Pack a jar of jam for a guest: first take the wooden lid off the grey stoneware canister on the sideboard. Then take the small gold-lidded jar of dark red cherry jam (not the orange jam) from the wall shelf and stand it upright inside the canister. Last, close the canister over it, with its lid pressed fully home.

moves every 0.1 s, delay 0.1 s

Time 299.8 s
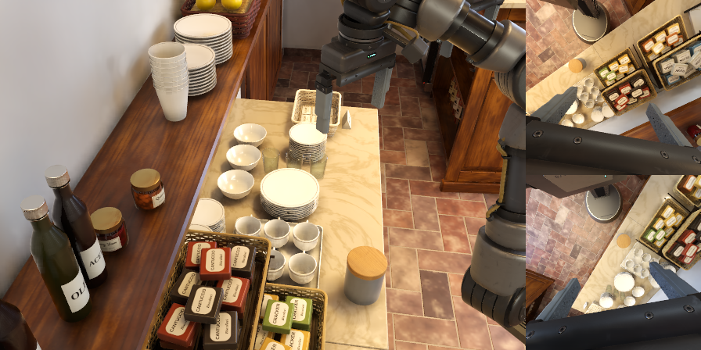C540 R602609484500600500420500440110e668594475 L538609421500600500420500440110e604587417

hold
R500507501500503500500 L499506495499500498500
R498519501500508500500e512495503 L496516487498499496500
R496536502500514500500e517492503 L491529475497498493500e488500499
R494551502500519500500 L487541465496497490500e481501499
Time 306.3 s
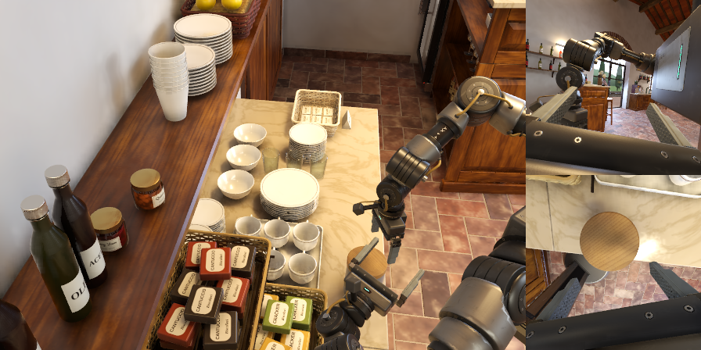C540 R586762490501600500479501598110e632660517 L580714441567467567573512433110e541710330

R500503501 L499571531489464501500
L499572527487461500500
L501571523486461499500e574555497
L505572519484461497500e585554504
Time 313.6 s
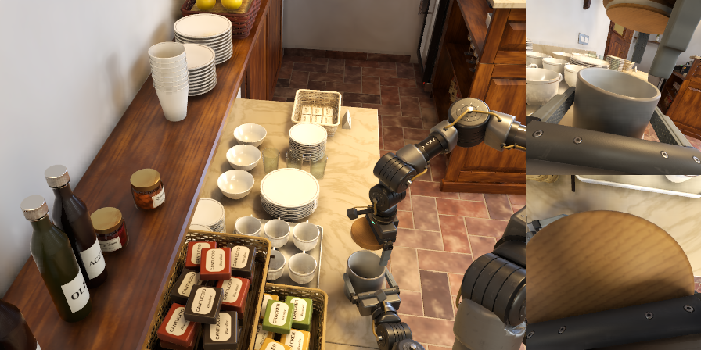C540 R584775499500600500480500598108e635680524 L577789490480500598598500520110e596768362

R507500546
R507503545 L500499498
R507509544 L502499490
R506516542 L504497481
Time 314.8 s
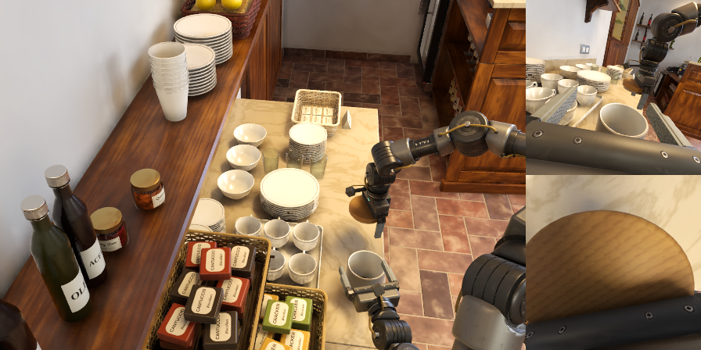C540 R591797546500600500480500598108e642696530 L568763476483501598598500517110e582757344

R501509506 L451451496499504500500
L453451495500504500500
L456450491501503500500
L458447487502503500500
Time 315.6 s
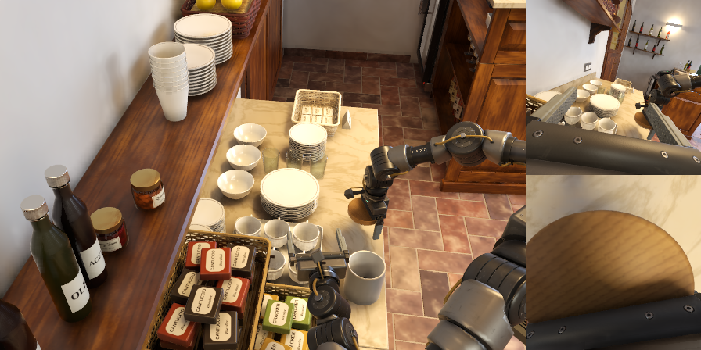C540 R591802549500600500480500598108e641701528 L534725468492499600600500508110e542718334

L482449475505501501500e510477477
R500500500 L480447473505500501500e519496478
Re500504498 L477446470505499500500
L477443469505500500500
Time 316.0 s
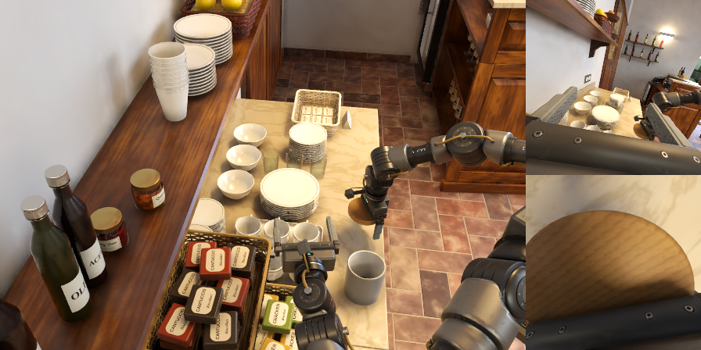C540 R591802549500600500480500598108e641701528 L525704458494494600600500506110e543705325

L475441469505499500500
R501500500 L473440471504495500500
L469441475502488500500
L467443480500481500500
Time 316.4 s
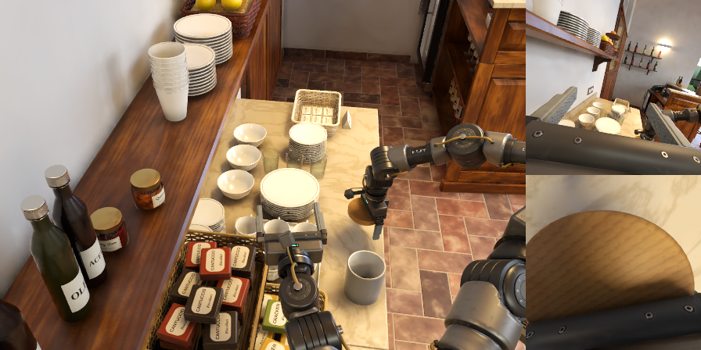C540 R591802549500600501480499598108e641702527 L514678444491488599600499509110e548704321

L465449485499475500500
L466456489498472499500
L468463491497470498500
L469466491496469498500
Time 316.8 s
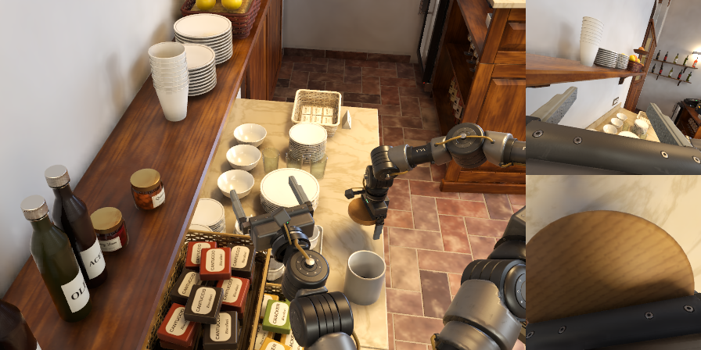C540 R591802549500600501480499598108e641702527 L501658437462489592592499538110e544698322

L468469487496470498500
L466473481496470496500
L467478476496473495500
L474485477497479496500
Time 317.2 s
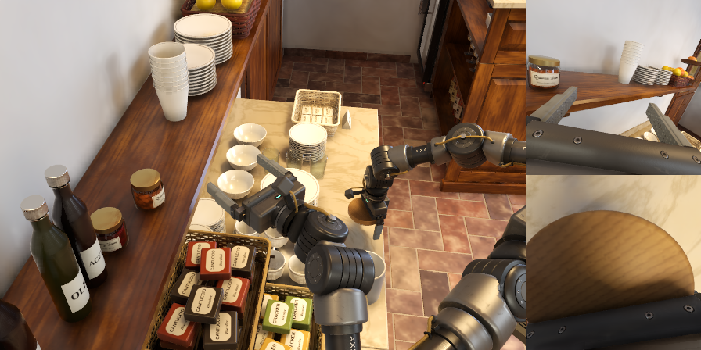C540 R591802549500600501480499598108e641702527 L488646432428496570570498572110e533682331

L479491480497485496500
L483495482497487496500
L483496482497488495500
L486496485498490496500
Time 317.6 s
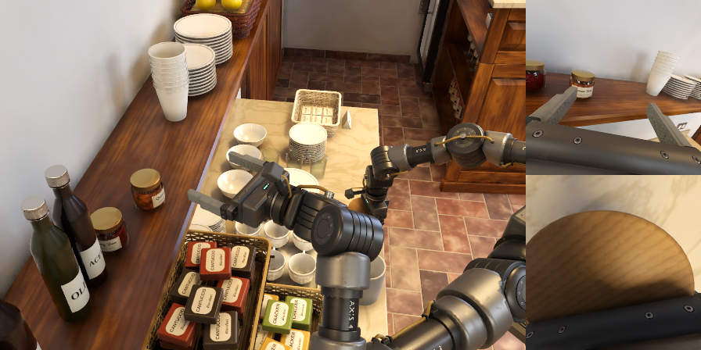C540 R591802549500600500480499598108e641702527 L480641424415502553553498585110e529671337

L490497490498493497500e501482503
L493499491499494498500e504485497
L493498489499495498500e506485495
L492498488499495498500e507484495
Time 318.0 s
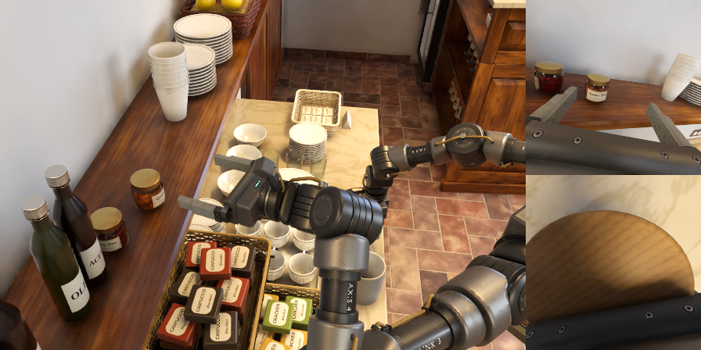C540 R591802549500600500480499598108e641702527 L475640419410507543543498590110e528665339

L493498489499495498500e507485493
L494500491499496498500e506487496
L494499492499496498500
L494500492499496497500
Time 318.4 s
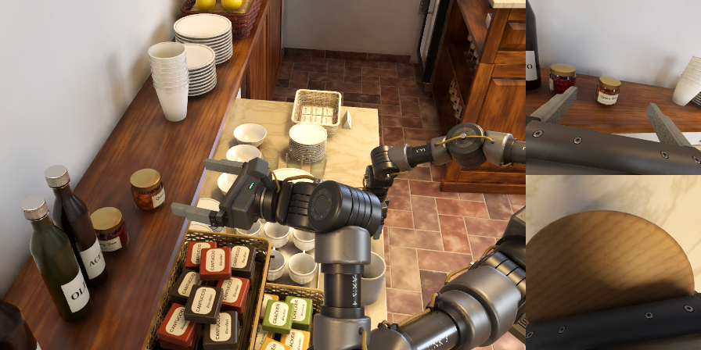C540 R591802549500600501480499598108e641702527 L472639415407510537537498593110e531660337

L494499492499496498500e504488500
L494499491499496498500e505488498
L494498491500496498500e505488498
L494499491499496498500e504489500
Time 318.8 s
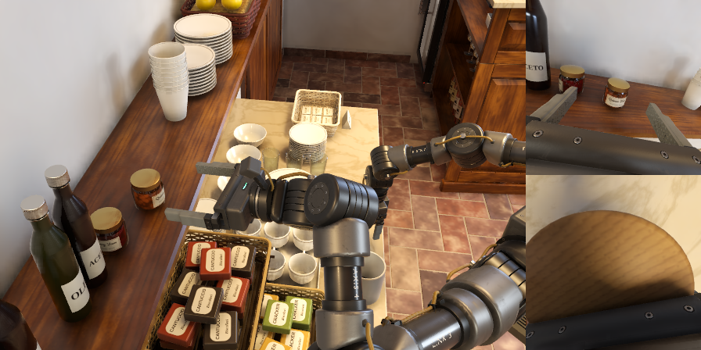C540 R591802549500600500480499598108e641702528 L469639411406514531531498595110e532656337

L492499489499495498500e505488499
L483498478498489495500e512471499
L474495465497483492500e519454501
L475494464497483492500e520454504
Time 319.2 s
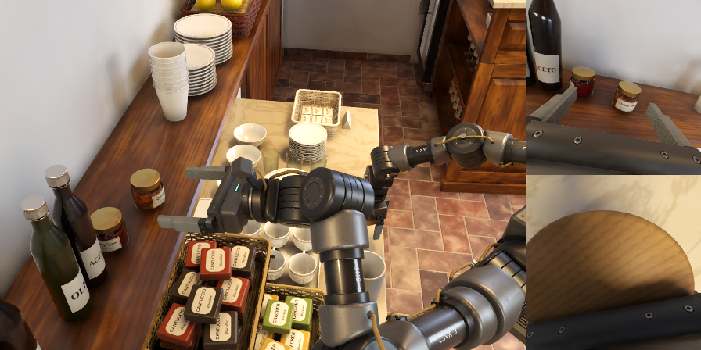C540 R591802549500600501480499598108e641702528 L464639406404519522522498598110e535650336

L483495473498487494500e516464505
R500499500 L492498486e510479504
L497499495499498499500e504491502
L499501499e500499501
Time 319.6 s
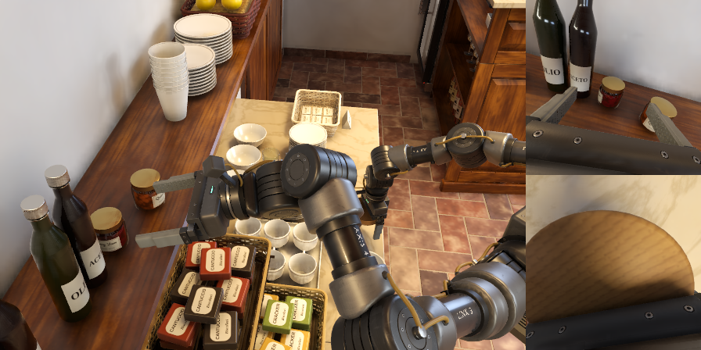C540 R591802549500600501480499598108e641702528 L457637395404527504504500600110e541635337

hold
hold
L496503501500500500460
L492506502500500500460e499500502
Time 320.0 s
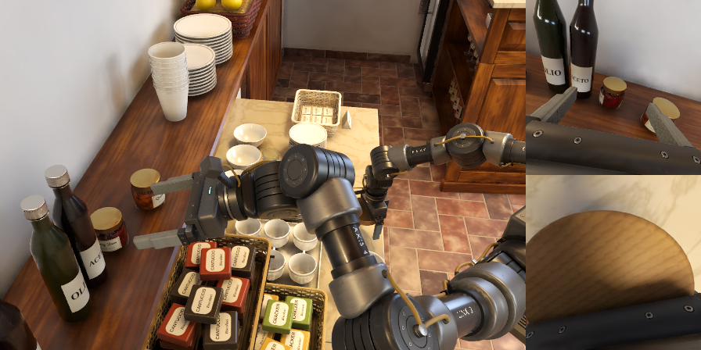C540 R591802549500600501480499598108e641702527 L456637394404527504504500600110e541635337

L489509502500500500460e500499502
L487508502e499499502
L482510501500500500473
L477511501
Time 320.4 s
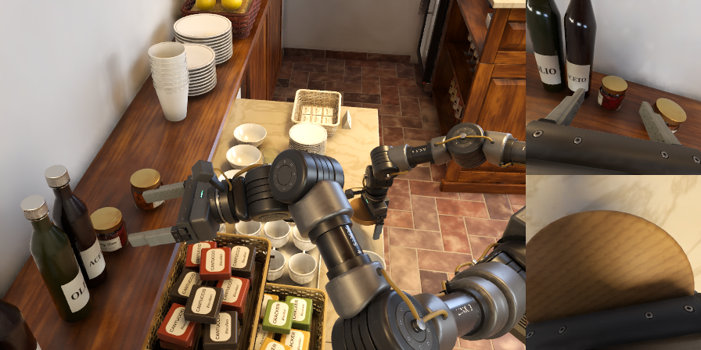C540 R591802549500600501480499598108e641702527 L452640395404527503504500600080e541635338

L474512501
L475510501
L477509501
L480508501
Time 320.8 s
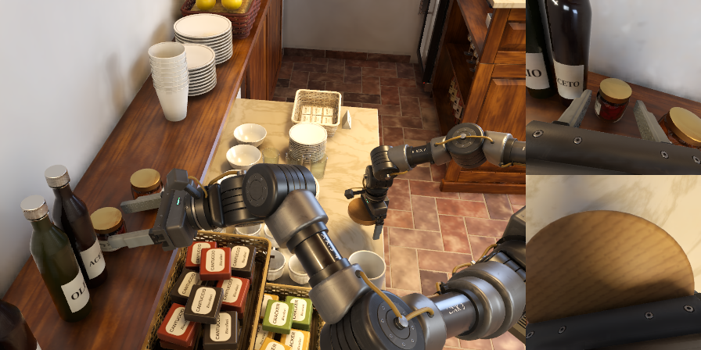C540 R591802549500600501480499598108e641702527 L442645395404528503504500600067e537638340

L484506501
L487504501
L493501500
hold
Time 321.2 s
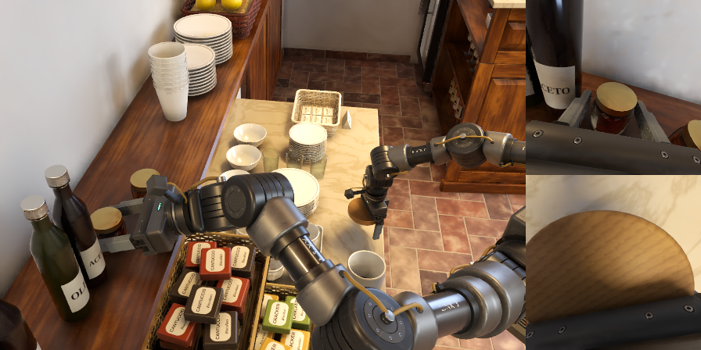C540 R591802549500600501480499598108e641702527 L436647396404528503504500600067e535640342

L501499500
hold
hold
hold
L500500500500500500460
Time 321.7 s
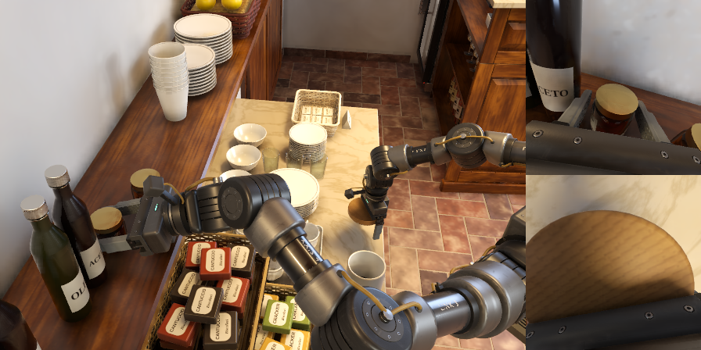C540 R591802549500600501480499598108e641702527 L435648396404527503504500600067e535640342

L500500500500500500460
L501500500500500500460
L501499500500500500460
L501499500500500500490
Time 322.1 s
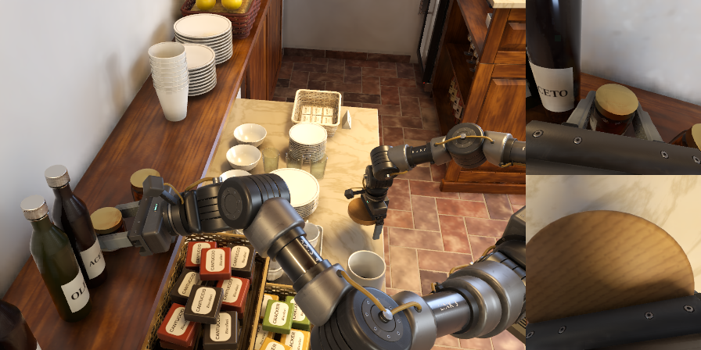C540 R591802549500600501480499598108e641702527 L434648396404527503504500600054e535640342

L501499500500500500490
L501499500500500500490
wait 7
L502499500
hold
hold
hold
L503489500
L508479500
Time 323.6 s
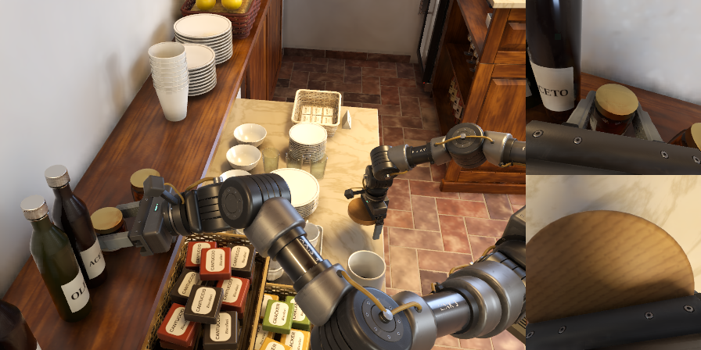C540 R591802549500600501480499598108e641702527 L435648396404528503504500600053e535640342

L520475500
L533480500500501500500
L544486503501507501500
L548493506501513502500
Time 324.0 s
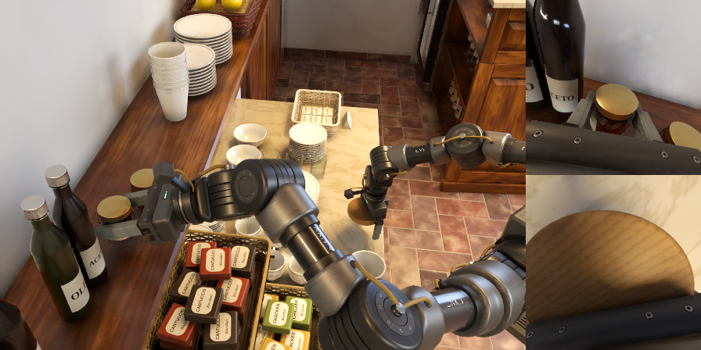C540 R591802549500600500480500598108e641702527 L441640396404528504504500600053e538635341

L543501508502518503500e496552471
L536505509502520503500e484571482
L527507510502519503500e478574496
L518507508501514502500e482555504
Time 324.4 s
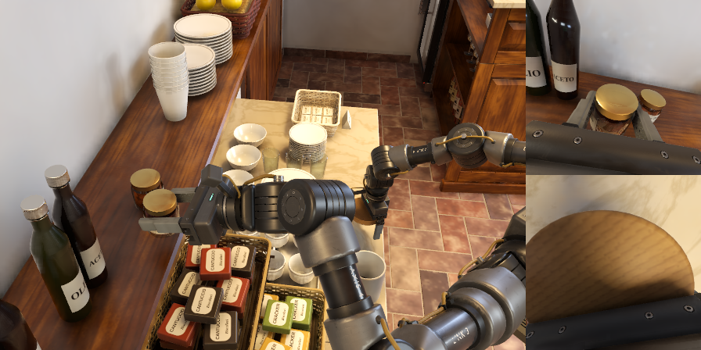C540 R591802549500600501480499598108e641702527 L459639398406524525526499597053e538653331

L513504509501510502500e487535506
L513499511500508502500e497515500
R502500500 L514497510500508503500e511497487
L512499505500507502500e524486474
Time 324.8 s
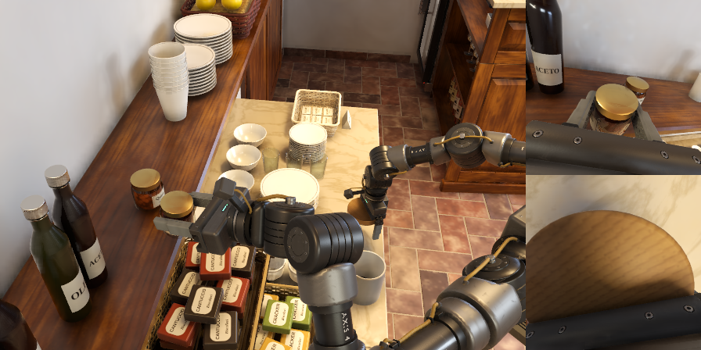C540 R591802549500600501480499598108e641702527 L464641401410521539540498592053e533669332

L511502502501507501500e528486471
L510503502501507501500e522493478
L510503504501507501500e516499484
R500500501 L517508510501512502500e524500478
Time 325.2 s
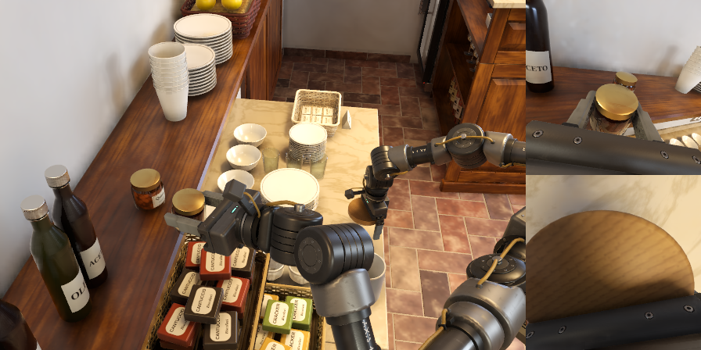C540 R591802549500600501480499598108e641702527 L469642404415518549549499587053e542665323

L530518516502520503500e537504468
L541530519502526504500e540514467
L545539519503529503500
L542547520503528502500
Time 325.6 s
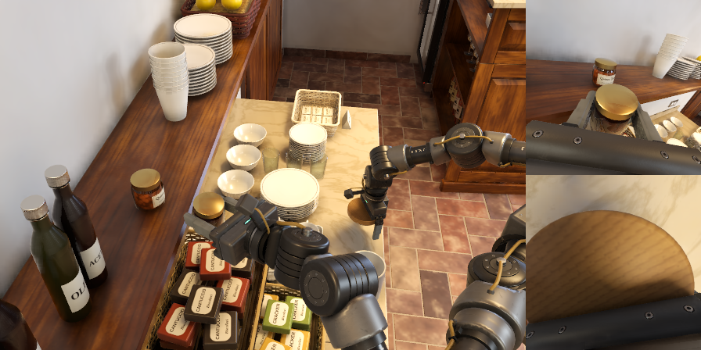C540 R591803549500600500480500598108e641702527 L476647409425515564565499576053e554667313

L538551522503526502500
L536554523502524501500
L537554523501524501500
L538553520500522501500
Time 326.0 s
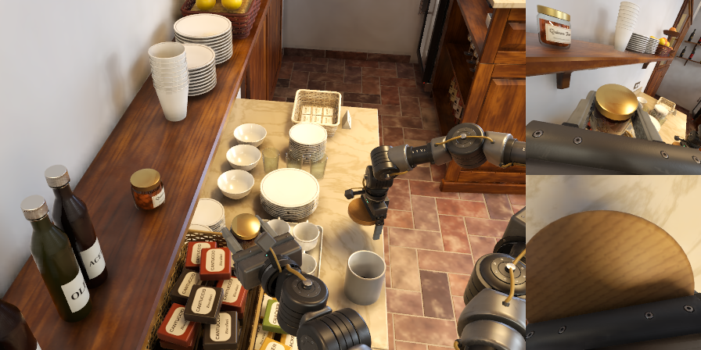C540 R591802549500600501480499598108e641702527 L494669418456510589590499544053e562676307

L539554518499520501500e497511502
L539554517498518500500e495508504
L538553517496516500500e491505506
L538553516494514500500e489502507
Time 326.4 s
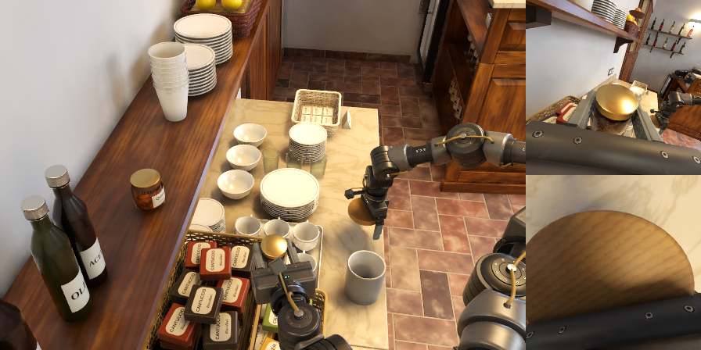C540 R591802549500600501480499598108e641702528 L509690425482510598598500518053e562681307

L539554515493512500500
L539553515492510500500
L540552515492510500500
L539553514492509500500
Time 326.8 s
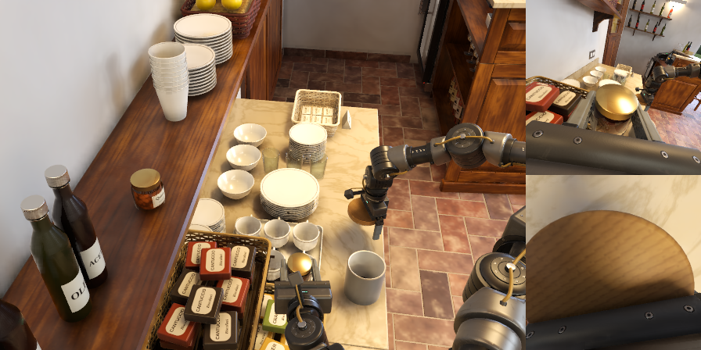C540 R591802549500600501480499598108e641702527 L524712432499519598600501501053e557681310

L538552514494509500500
L537551516495507500500
L537551517496505500500e460502537
L537550517497503500500e454505549
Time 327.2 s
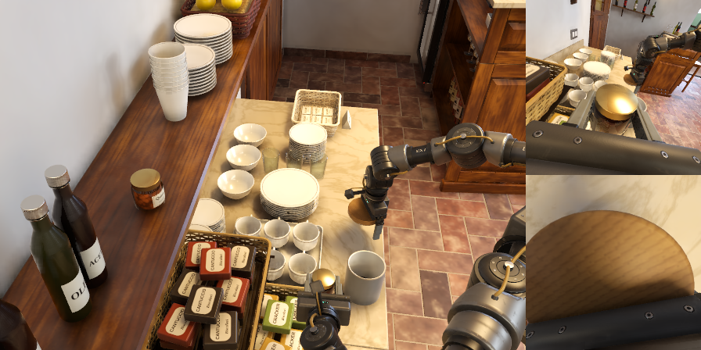C540 R591802549500600501480499598108e641702527 L539733438511527596599500489053e546681318

L537550518499502500500
L538550519e461533559
L536549520e473548555
L536551519e487560547
